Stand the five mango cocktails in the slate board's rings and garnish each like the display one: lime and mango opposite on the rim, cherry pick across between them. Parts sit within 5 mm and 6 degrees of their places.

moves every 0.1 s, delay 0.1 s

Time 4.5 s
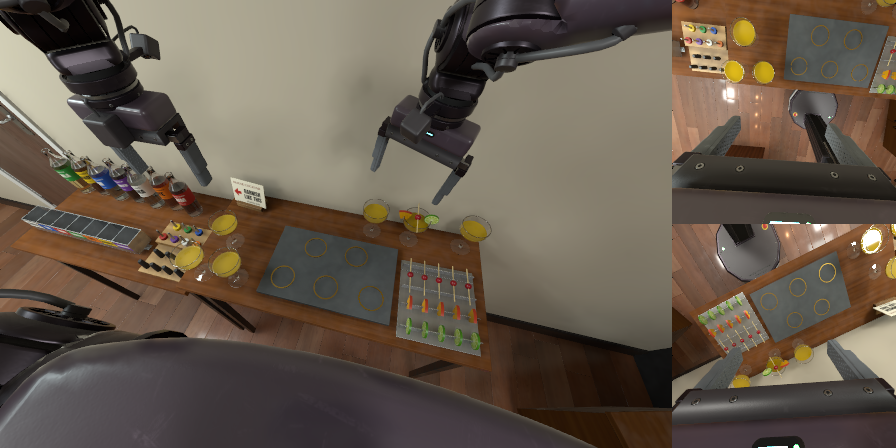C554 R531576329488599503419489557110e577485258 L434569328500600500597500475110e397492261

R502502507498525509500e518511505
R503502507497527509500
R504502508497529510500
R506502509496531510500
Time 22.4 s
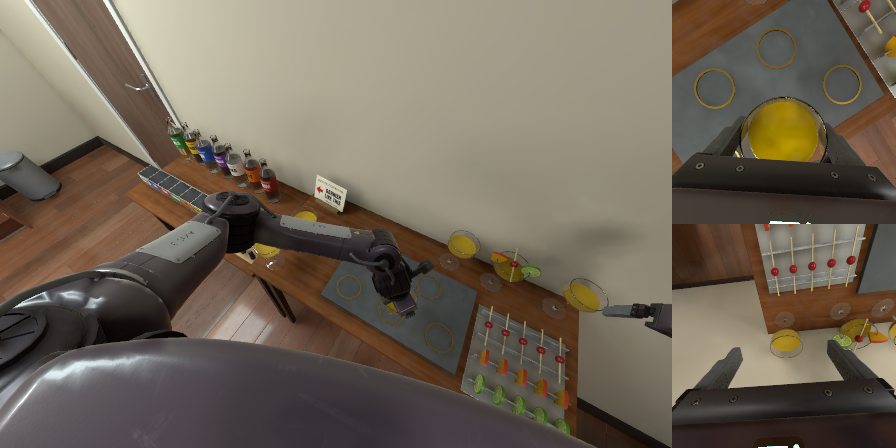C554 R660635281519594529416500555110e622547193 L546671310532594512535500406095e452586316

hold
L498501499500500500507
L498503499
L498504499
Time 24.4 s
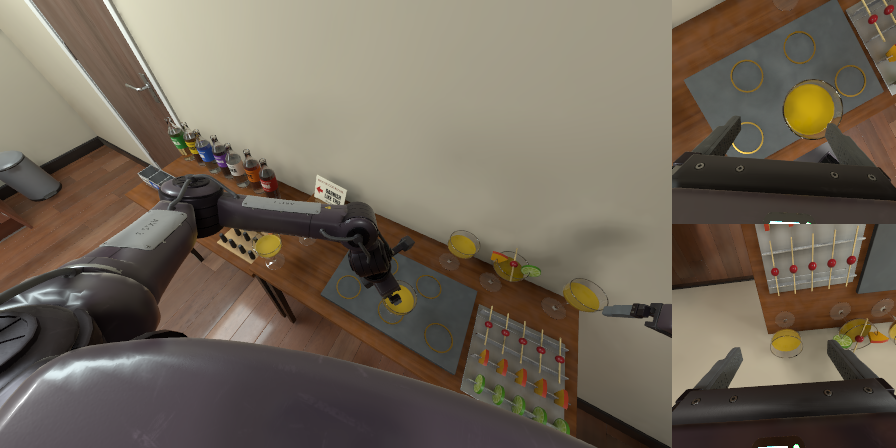C554 R660635281519594529416500555110e622547193 L531656318531594515543500410110e438579320

L452498522500493500500e458488494
L453499521500494500500
L452500522500493500500
L451502522500492500500
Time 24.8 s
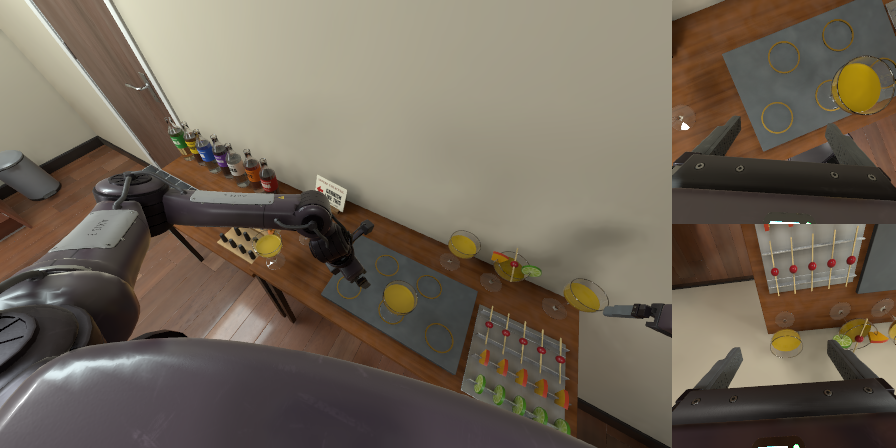C554 R660635281519594529416500555110e622547193 L511655328530594519553500415110e418574317

L451503522500492500500
L452503522500492499500e467487482
L452504522500492499500
L452504522501492500500
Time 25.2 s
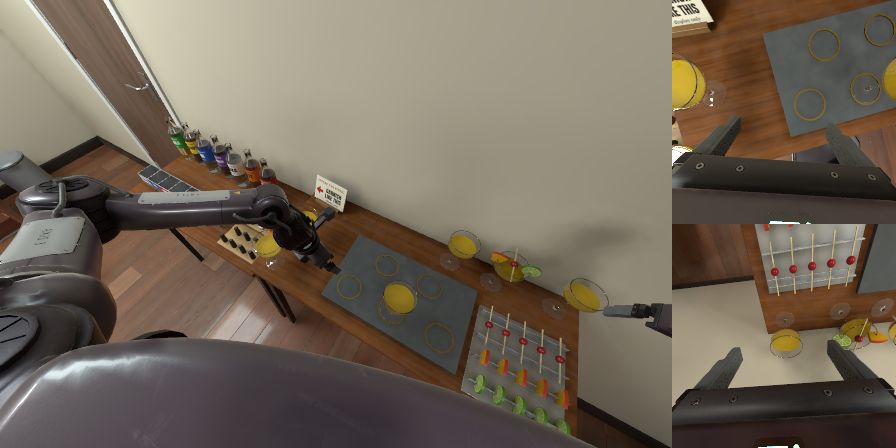C554 R660635281519594529416500555110e623548193 L490657338528593522563500422110e402570309

L452504521501493500500
L452503521500493500500
L451503522500492500500
L451504522500492500500
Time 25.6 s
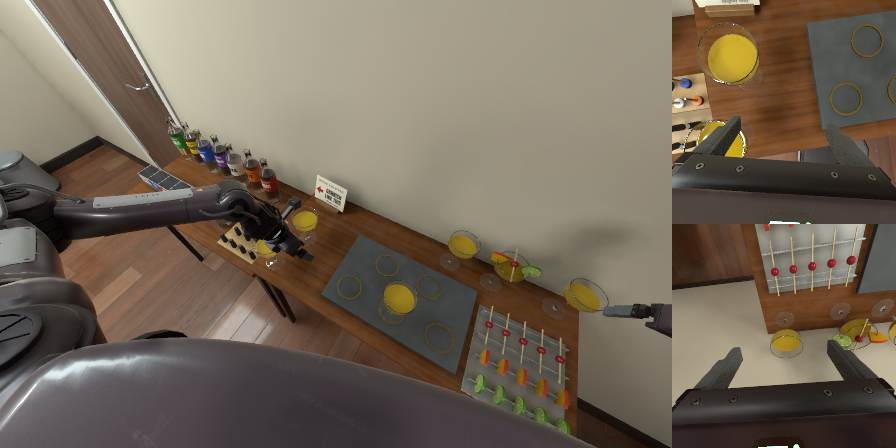C554 R660635281519594529416500555110e623547193 L469659348525593525571500430110e390566300

L453504521500492499500
L460503518501494499500e492492491
L470502514501495500500
L481501508
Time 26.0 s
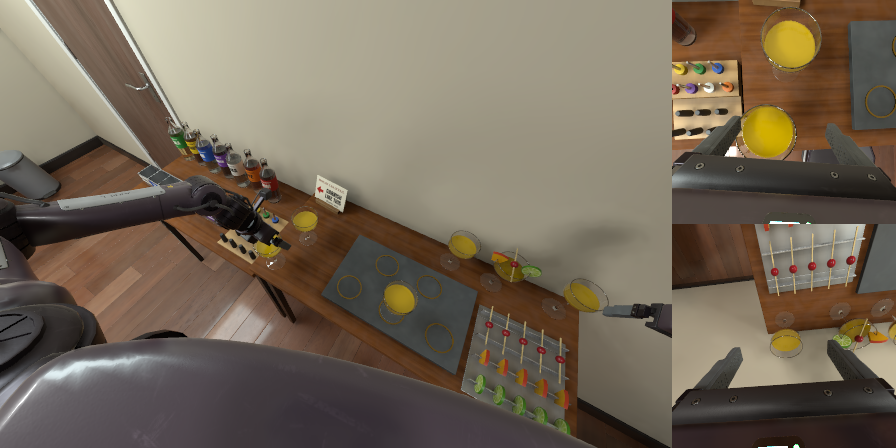C554 R660635281519594529416500555110e623547193 L453660357523593528578499437110e385562294

L490500503
L496499501500499500500
hold
hold
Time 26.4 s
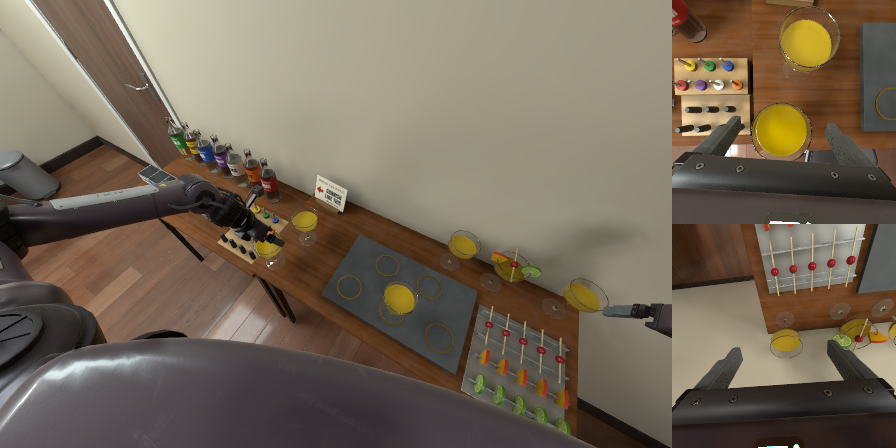C554 R660635281519594529416500555110e623547193 L447661359522593529580500439110e384561293

L499505498
L497510497
L497515497
L498518499
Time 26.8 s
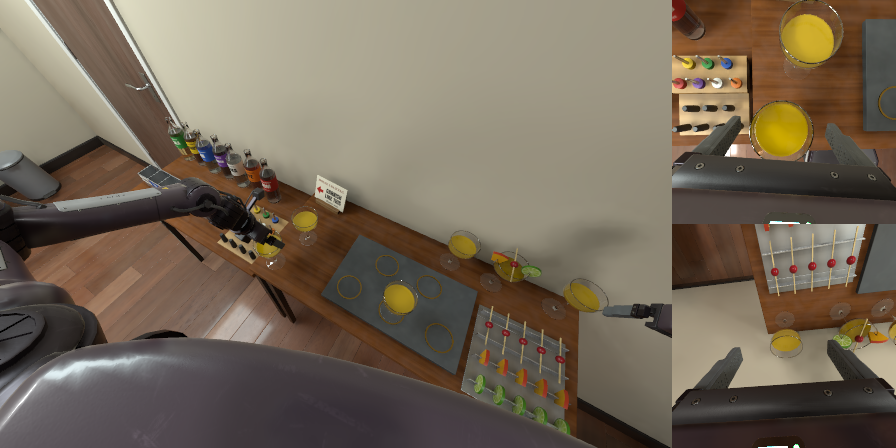C554 R660635281519594529416500555110e623547193 L447664359522593529580500439110e384562293

L499520499
L499520499
L500517499
L500514499
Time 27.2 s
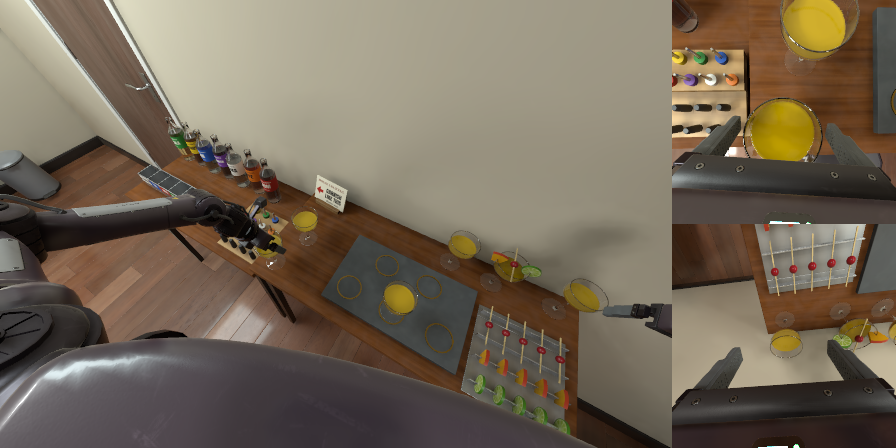C554 R660635281519594529416500555110e623547193 L447672359522593529580500439110e386565294

L499507499
hold
L499499499
L499499499500500500479
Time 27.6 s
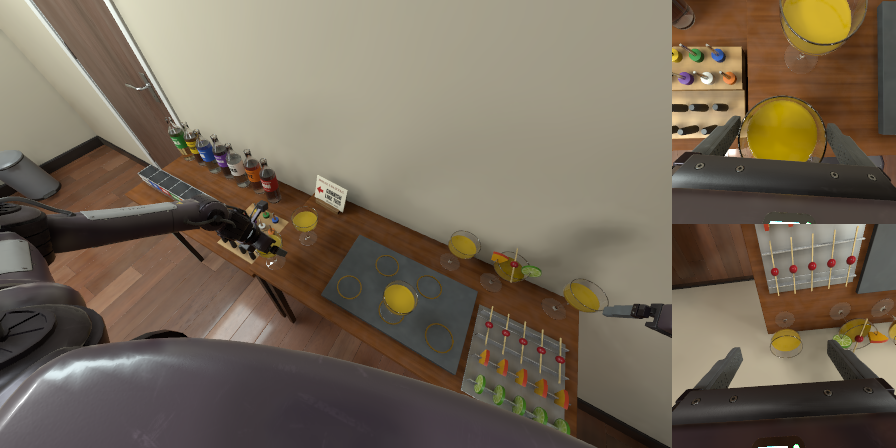C554 R660635281519594529416500555110e623547193 L447676359522593529580500439110e387567295

hold
hold
hold
hold
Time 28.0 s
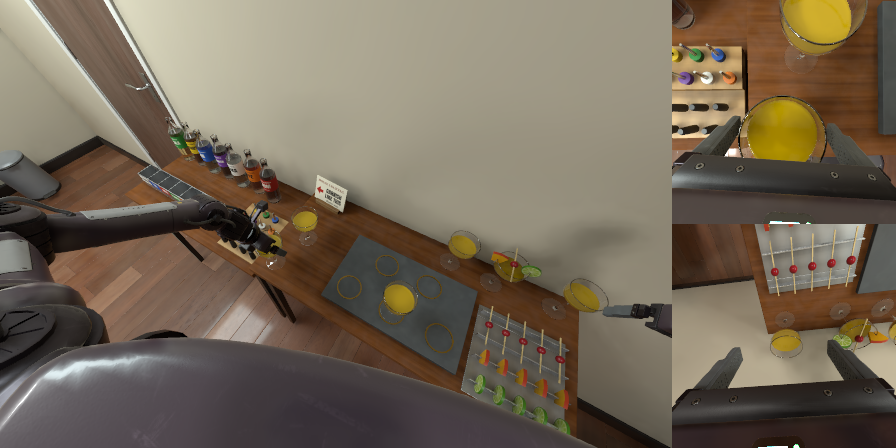C554 R660635281519594529416500555110e623547193 L447675359522593528580500439106e387567295

hold
hold
hold
L500498499500500500493
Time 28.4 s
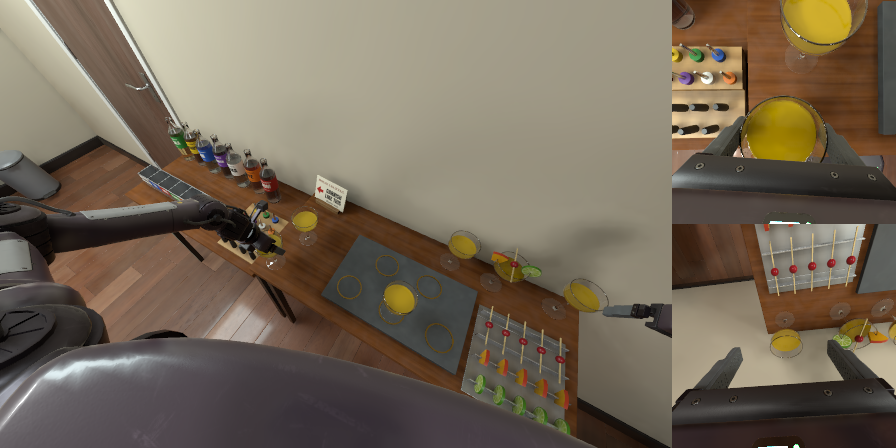C554 R660635281519594529416500555110e623547193 L447675359522593529580500439094e387567295

L500491499500500500504
L502482499
L509481495
L518485491500501500500
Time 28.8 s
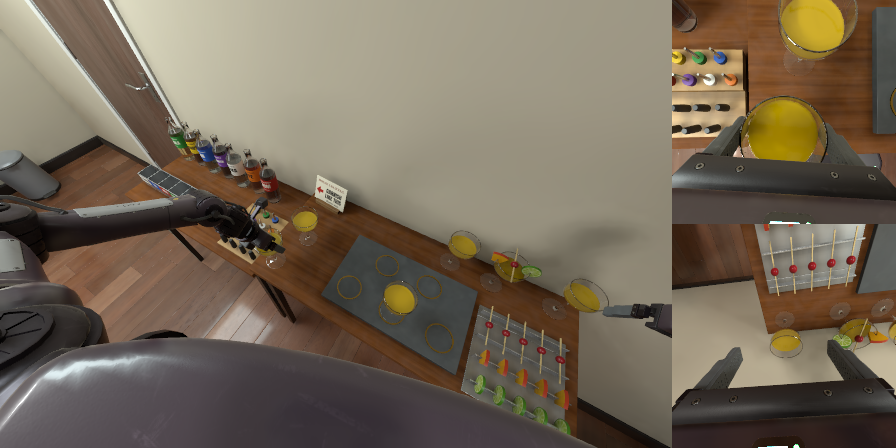C554 R660635280519594529416500555110e623547193 L448671358522593529580500440094e386566294

L530490487500502500500e507502509
L538494485e511505513
L541496483500502500500e514508514
L542496483e516509515
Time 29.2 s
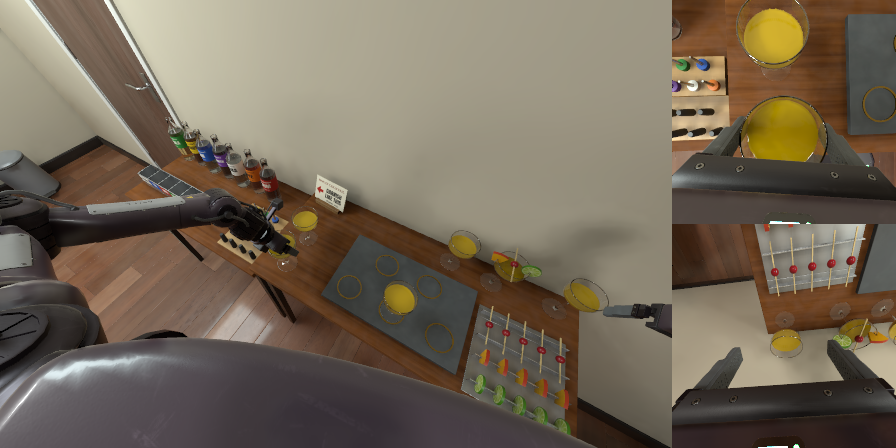C554 R660635281519594529416500555110e623548193 L462667353522593528578500438094e388566297

L541496482500502500500e518510516
L541495482e520512516
L541495482500502500500e523512517
L541497482500502499500e525511517
